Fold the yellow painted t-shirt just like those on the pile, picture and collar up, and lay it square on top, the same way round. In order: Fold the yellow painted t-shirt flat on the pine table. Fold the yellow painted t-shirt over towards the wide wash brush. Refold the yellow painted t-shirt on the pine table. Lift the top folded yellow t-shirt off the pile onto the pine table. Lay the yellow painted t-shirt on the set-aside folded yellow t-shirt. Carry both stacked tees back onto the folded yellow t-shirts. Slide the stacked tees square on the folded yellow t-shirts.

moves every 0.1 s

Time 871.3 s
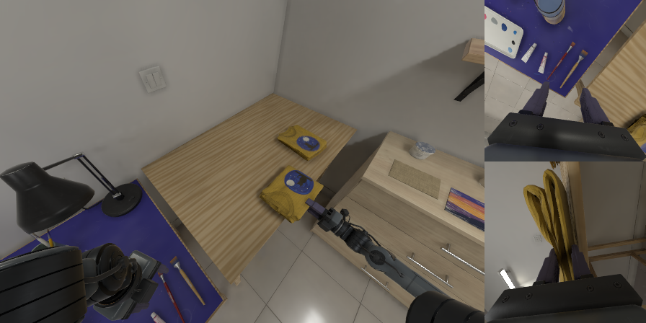C551 R567663326430500571500600500027e635617214 L444625255500600500538500593060e393530208 E470550

R503505496
R503505496
R504506496
R504505496
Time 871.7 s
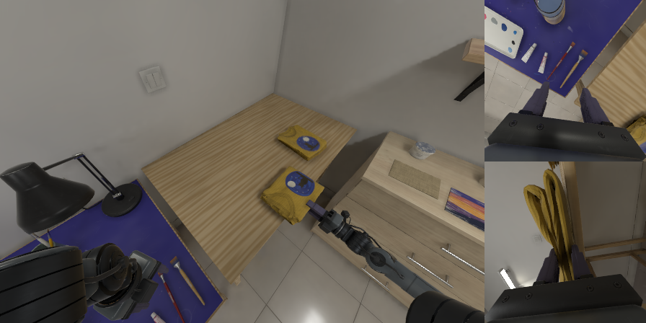C551 R569664325430500572500600500027e634618213 L444625255500600500538500593060e393530208 E470550

R504505496
R503505496
R503504497500500500510
R502502498500500500507
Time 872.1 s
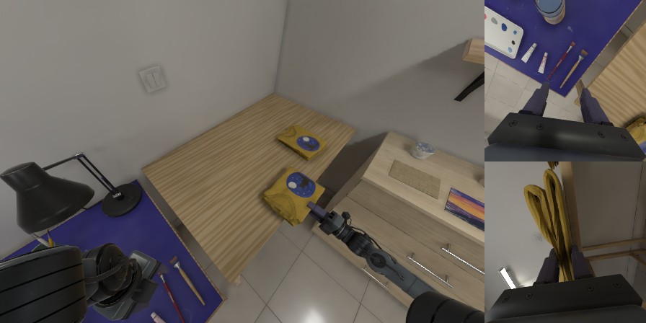C551 R569665324430499571499600501027e634618212 L444625255500600500538500593060e393530208 E470550

R501500499499500499517
R501499499
R501498499500500500525
R500495500
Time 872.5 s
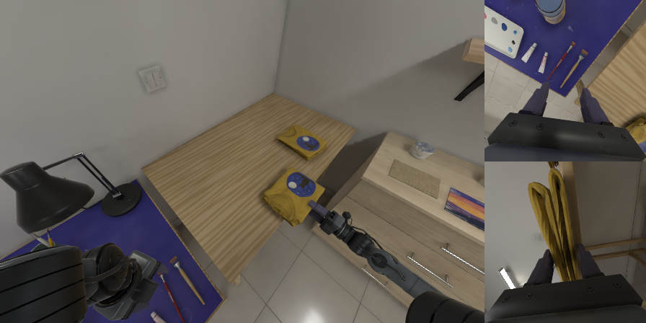C551 R570664324430500571500600500053e635617212 L444625255500600500538500593060e393530208 E470550

R500495500500500500518
R500496500
R500497500500500500506
R500497500
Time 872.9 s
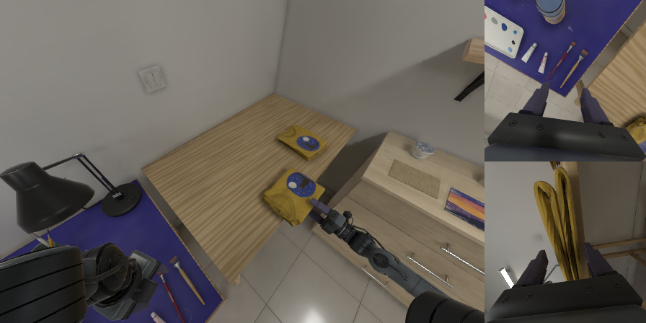C551 R570663324430500571500600500071e635616212 L444625255500600500538500593060e393530208 E470550

hold
R500499500
hold
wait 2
R499500502
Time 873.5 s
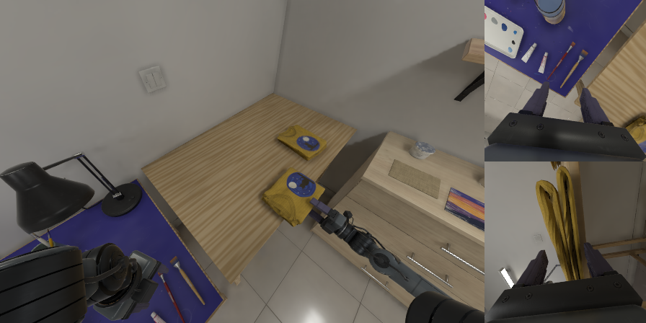C551 R570662324430500572500600500071e635616212 L444625255500600500538500593060e393530208 E470550

R497500503
R495500504
R495500505
R495500505
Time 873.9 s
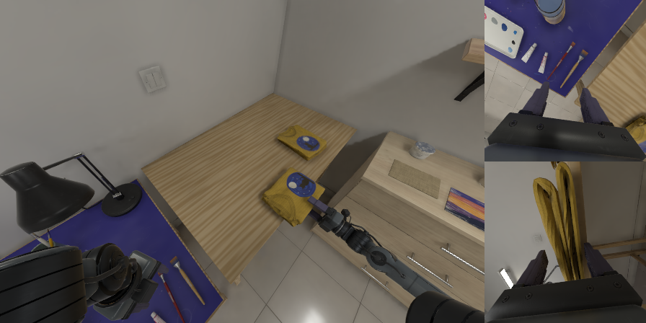C551 R568662326430500572500600500071e635617213 L444625255500600500538500593060e393530208 E470550

R494500505
R494500505
R495500505
R496500505
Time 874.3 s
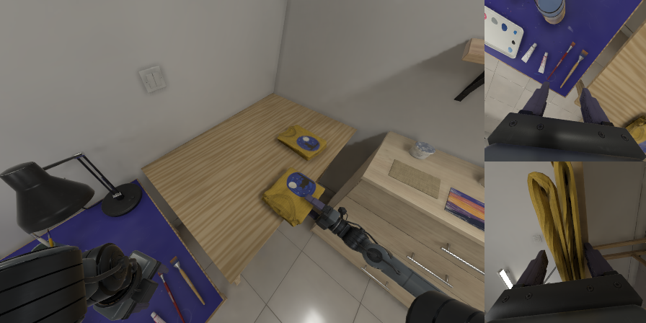C551 R565662328430500572500600500071e634619215 L444625255500600500538500593060e393530208 E470550

R497500504
hold
R499500500
R499500499499500500490
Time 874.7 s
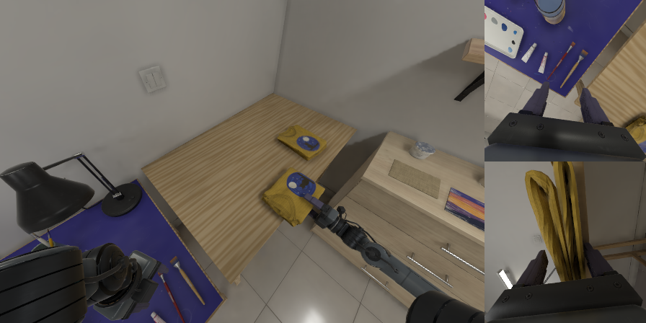C551 R565662329430500572500600500071e634619216 L444625255500600500538500593060e393530208 E470550

R500500500
hold
hold
hold
hold
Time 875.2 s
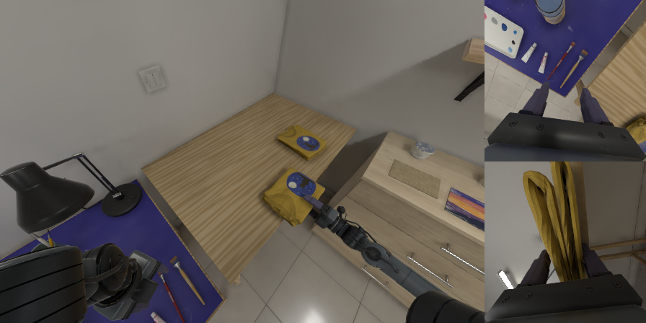C551 R565662329430500572500600500061e634619216 L444625255500600500538500593060e393530208 E470550

R500500500501500500491
hold
R500500500500500500492
R500502500
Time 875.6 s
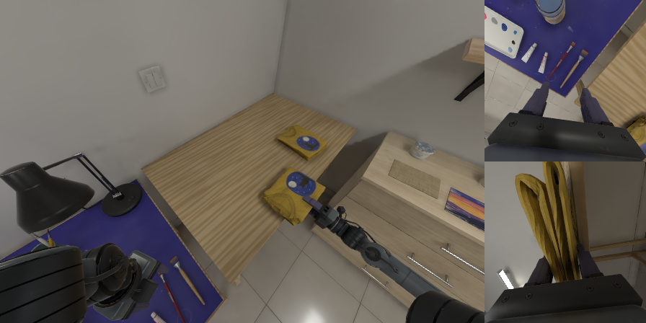C551 R565662329430500572500600500044e634619216 L444625255500600500538500593060e393530208 E470550

R500503500500500500492
R500504500
R500504500500500500494
R500504500
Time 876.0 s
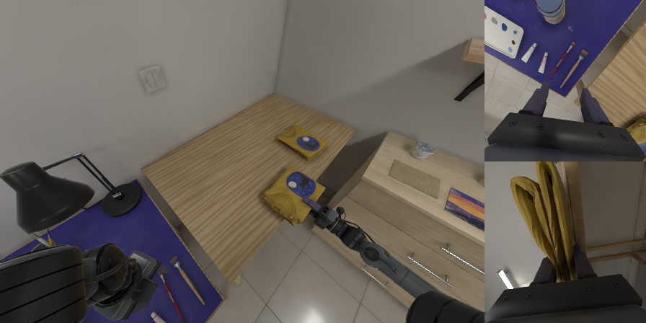C551 R565664329430500572500600500033e634620216 L444625255500600500538500593060e393530208 E470550

R500504500500500500467
R500503500
R500504500
hold
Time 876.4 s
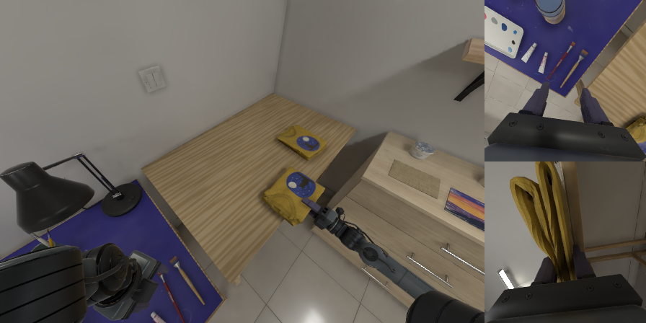C551 R565665329430499571500600501031e633621217 L444625255500600500538500593060e393530208 E470550

hold
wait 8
R500501500
R499499500
R499497500
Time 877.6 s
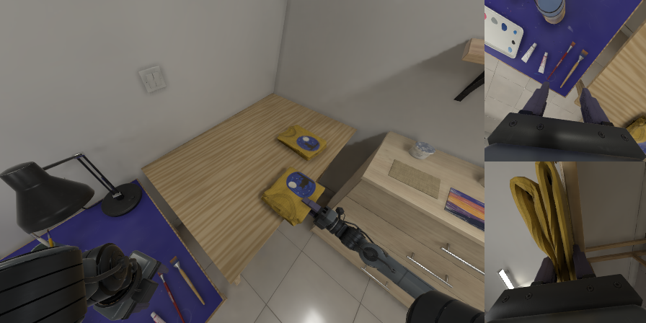C551 R565664329430499572500600501031e633621216 L444625255500600500538500593060e393530208 E470550

R500496500
R500496500
R500496500
R500495500501500501500
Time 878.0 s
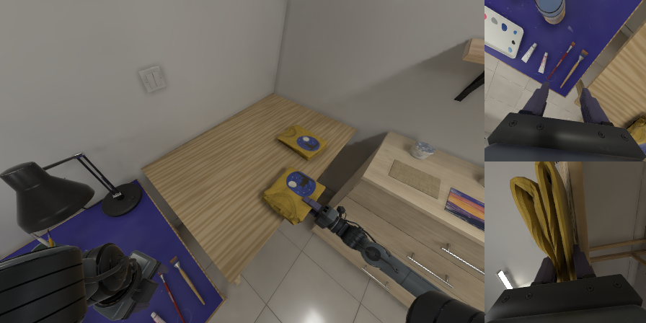C551 R565662329430501572501600499032e634619216 L444625255500600500538500593060e393530208 E470550

R500494500
R500492500
R500492500
R500493501502500502500
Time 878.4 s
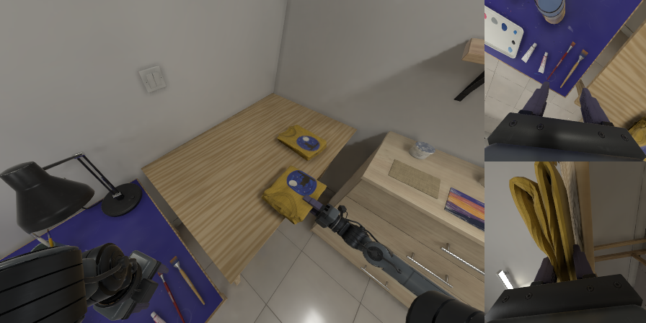C551 R565660329430501572501600499032e635618216 L444625255500600500538500593060e393530208 E470550

R499493501
R499494500
R500495500
hold
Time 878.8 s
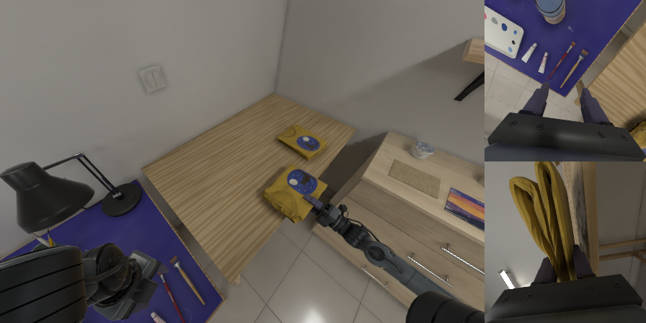C551 R565658329430500572500600500032e635617215 L444625255500600500538500593060e393530208 E470550

hold
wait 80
R499496500502501502500
R499494501
R499493501
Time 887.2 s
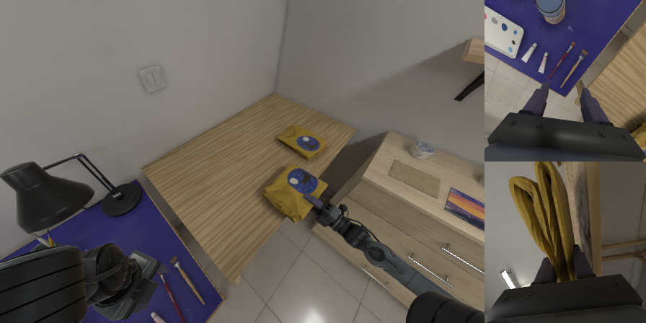C551 R564656329431499572499600500032e635617215 L444625255500600500538500593060e393530208 E470550

R499492501502501501500
R499492501
R499493500501501502500
R498492500501501502500
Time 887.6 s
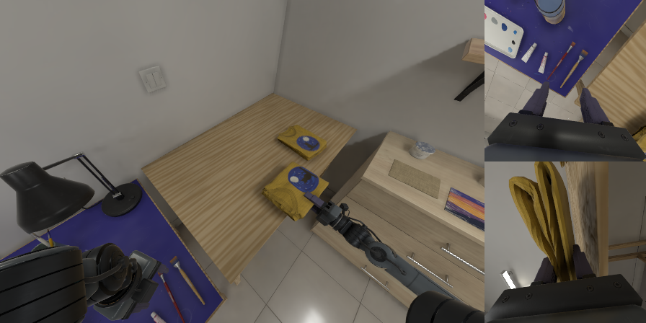C551 R564653329432499573499600500032e635617214 L444625255500600500538500593060e393530208 E470550

R499492501502502501500
R499492502
R499491502502501502500
R499491503502501502500
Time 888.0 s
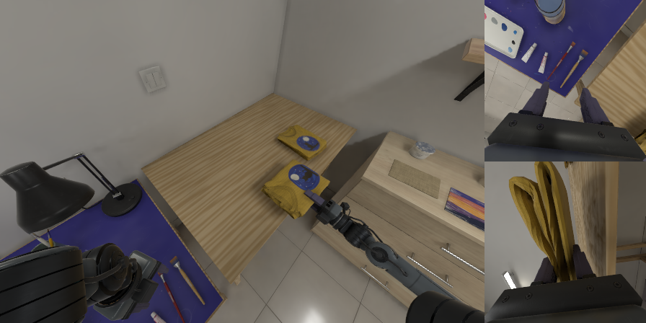C551 R563650330434498575499600501032e635617213 L444625255500600500538500593060e393530208 E470550

R499492503502502502500
R499492503
R499492503502501501500
R499492504502502501500
